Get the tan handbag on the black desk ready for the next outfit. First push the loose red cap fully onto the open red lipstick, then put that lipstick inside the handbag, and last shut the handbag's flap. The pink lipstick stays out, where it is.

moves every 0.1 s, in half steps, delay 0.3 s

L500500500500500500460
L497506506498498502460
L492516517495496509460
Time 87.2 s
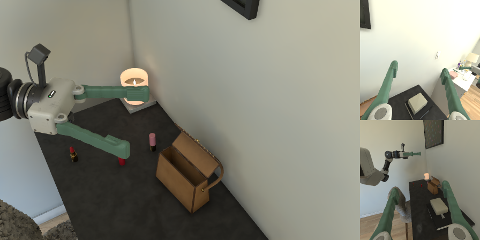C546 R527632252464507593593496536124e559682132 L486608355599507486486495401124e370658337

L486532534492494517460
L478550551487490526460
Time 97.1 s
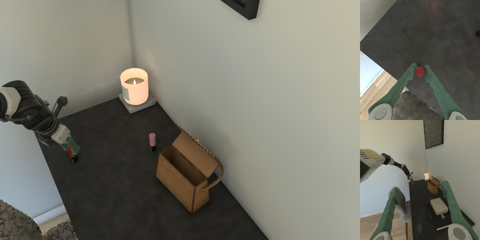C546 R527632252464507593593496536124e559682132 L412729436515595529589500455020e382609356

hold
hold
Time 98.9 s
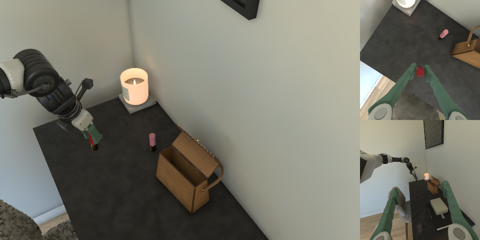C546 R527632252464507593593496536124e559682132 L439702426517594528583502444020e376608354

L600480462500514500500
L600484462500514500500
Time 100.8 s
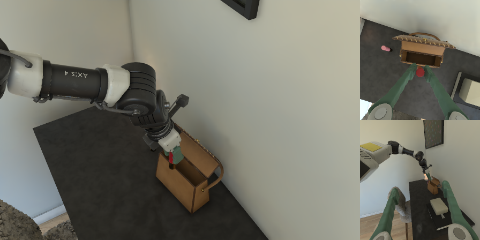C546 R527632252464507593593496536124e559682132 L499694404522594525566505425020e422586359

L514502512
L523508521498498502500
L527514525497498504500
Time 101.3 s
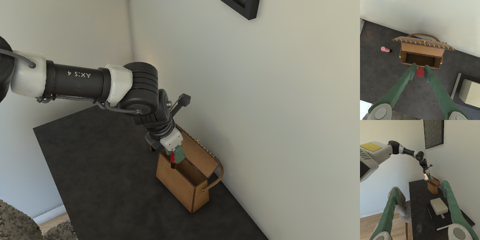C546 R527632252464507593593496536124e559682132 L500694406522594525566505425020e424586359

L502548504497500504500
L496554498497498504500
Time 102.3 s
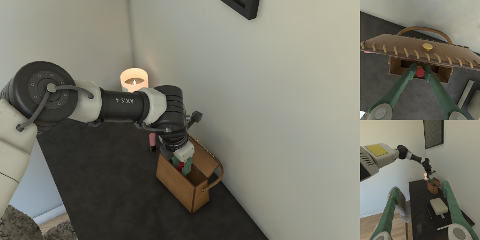C546 R527632252465507593593496536124e560682132 L505717410512598517566504425020e444600358

L502526502
L502520502500500500500
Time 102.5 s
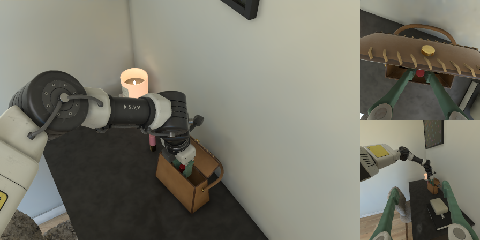C546 R527632252465507593593496536124e560682132 L505721410510598515566504425020e448604357

L500512502
L500508502
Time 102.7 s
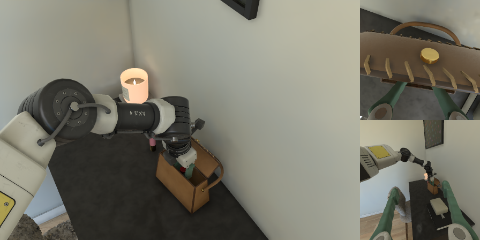C546 R527632252465507593593496536124e560682132 L506725410509599514566505425020e451607356

hold
L500500500
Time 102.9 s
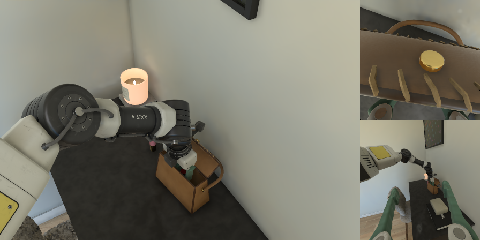C546 R527632252464507593593496536124e560682132 L506727410509599514566504425020e452609356

hold
hold
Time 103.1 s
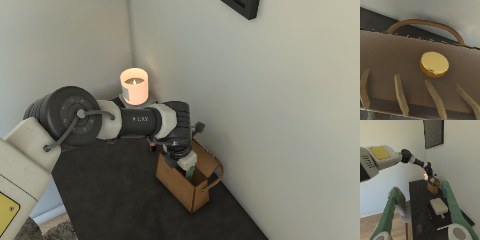C546 R527632252464507593593496536124e560682132 L506728411509599514566505425020e452610356

L500500500500500500516
hold
hold
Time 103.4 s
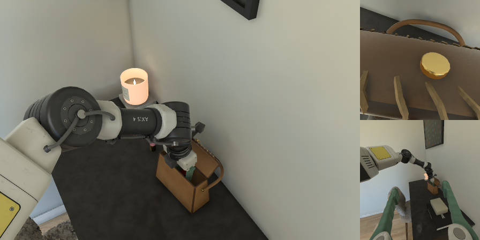C546 R527632252464507593593496536124e560682132 L506728411509599514566505425020e452610356

hold
hold
hold
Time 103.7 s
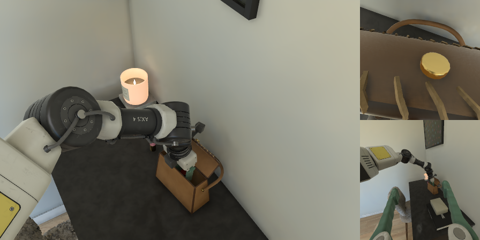C546 R527632252464507593593496536124e560682132 L506728411509599514566505425020e452610356

L500496498
L498486498
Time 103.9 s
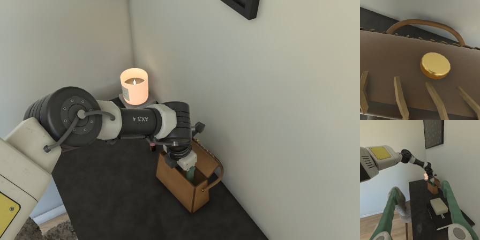C546 R527632252464507593593496536124e560682132 L506728411509599514566505425036e452610356

L496470498
L494452497
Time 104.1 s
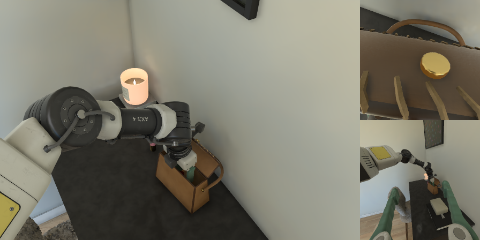C546 R527632252464507593593496536124e560682132 L506728411509599514566505425036e452610356

L495436495
L495424495
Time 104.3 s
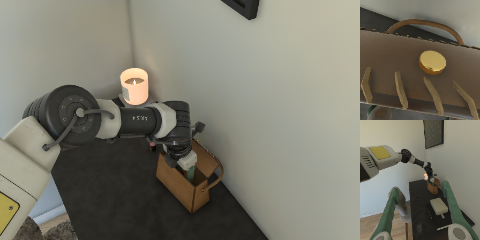C546 R527632252464507593593496536124e560682132 L506727410509599514566505425036e451609356

L495418495502500498500
L498414498503500496500e460446503
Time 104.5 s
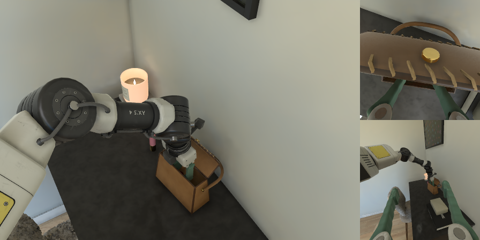C546 R527632252464507593593496536124e560682132 L505722410509599514566505425036e449605356

L502414502505500493500e456456503
L509416509509500491500e462454499
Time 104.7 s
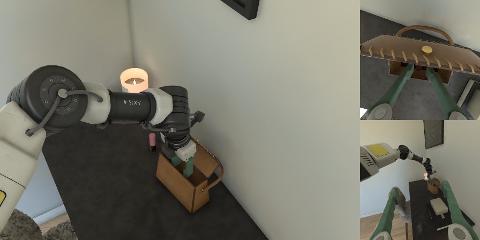C546 R527632252464507593593496536124e560682132 L505714410509599514566505425036e447598357

L514428512509500493500e471462495
L516442512507502493500
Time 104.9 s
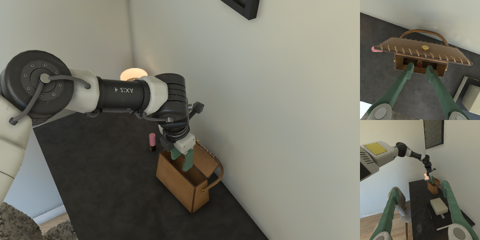C546 R527632252464507593593496536124e559682132 L504704409511598516566505425036e442592357

L511464511505502495500
L507484507
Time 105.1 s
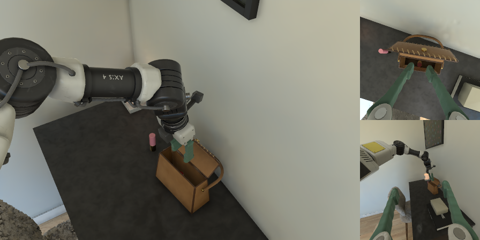C546 R527632252464507593593496536124e559682132 L505695410515597519566505425036e437587357

L502496502
hold
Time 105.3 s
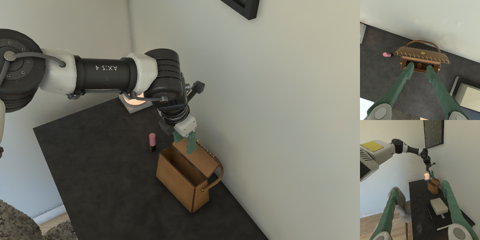C546 R527632252464507593593496536124e559682132 L507688411518596522566505425036e435584357

hold
hold
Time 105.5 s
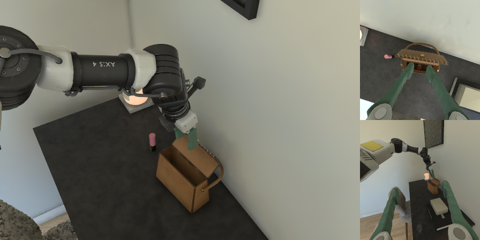C546 R527632252464507593593496536124e559682132 L508686412519595523566506425036e435583356

L509500507505500495500
L518498518511500489500
L529494527518500480500
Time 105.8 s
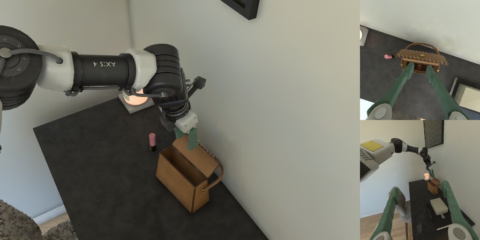C546 R527632252464507593593496536124e559682132 L508686412518595523566506425036e435583356

L538494534523502475500
L543500537523502477500
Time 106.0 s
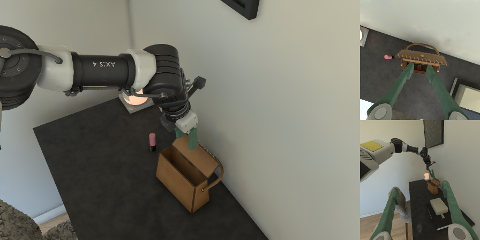C546 R527632252464507593593496536124e559682132 L508686413520595525566506425036e434584356

L543512537518502480500
L541534535510502487500
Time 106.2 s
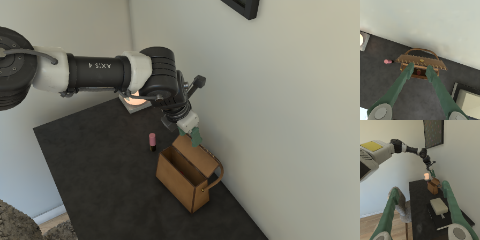C546 R527632252464507593593496536124e559682132 L511685416526592531566506426036e432584357

L534552530
L520556518
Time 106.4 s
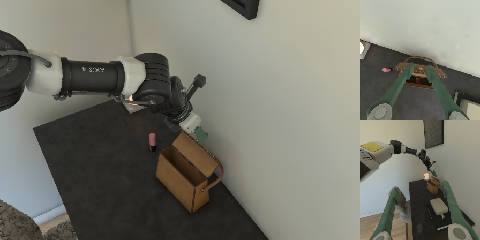C546 R527632252464507593593496536124e559682132 L516685420534586538566507426036e430587358

L507546505
L491520493500500500500
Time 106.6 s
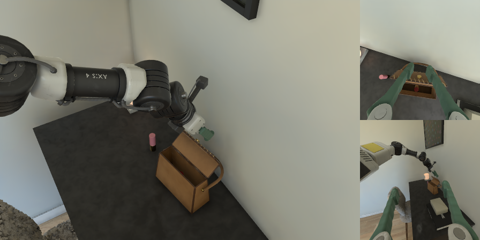C546 R527632252465507593593496536124e559682132 L520688424539582542566507425036e432590359

L480494482498500502500
L473480477
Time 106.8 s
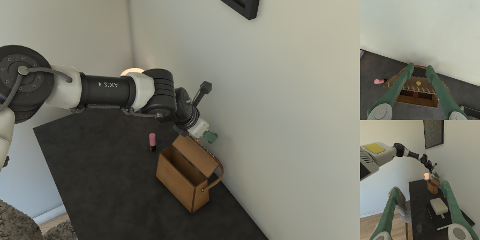C546 R527632252464507593593496536124e559682132 L523695426539582542566507425036e436594359

L473476475497500504500
L468476472495500507500e468482502
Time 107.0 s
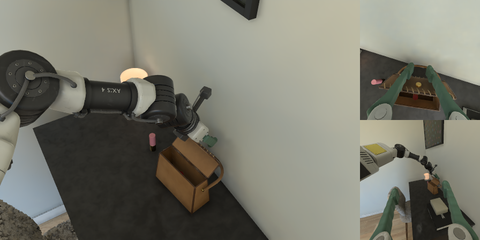C546 R527632252464507593593496536124e559682132 L522698425539582542566507425036e436595359

L460478467493498507500
L453488459493498507500
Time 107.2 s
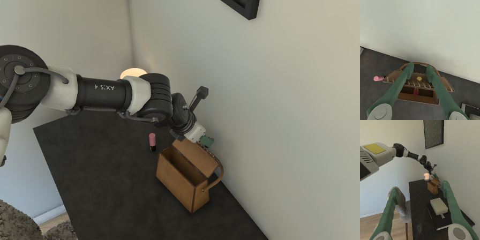C546 R527632252464507593593496536124e559682132 L520696423538583541566507425036e433593359

L451496458493500509500
L451508458493500509500
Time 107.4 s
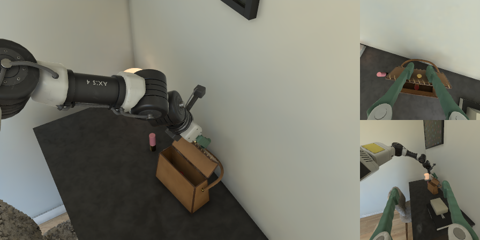C546 R527632252464507593593496536124e559682132 L516693420536584540566507425036e429591359

L455518459493500507500
L459528465493500507500
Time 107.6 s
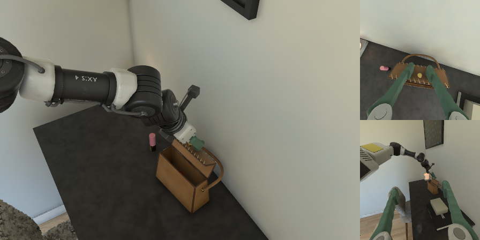C546 R527632252464507593593496536124e559682132 L511691415534586538567507426036e424589359

L464530470495500507500
L473532475495498507500
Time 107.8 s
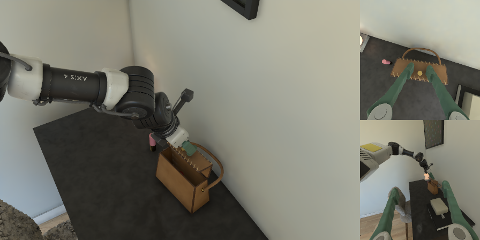C546 R527632252464507593593496536124e559682132 L506691411531588536566507425036e420587359

L478534481495498505500
L480538484495500505500
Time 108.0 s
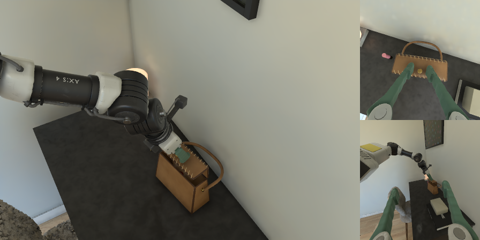C546 R527632252464507593593496536124e559682132 L501694406529589534566507425036e417588359

L482538486497500504500
L488532487497500504500
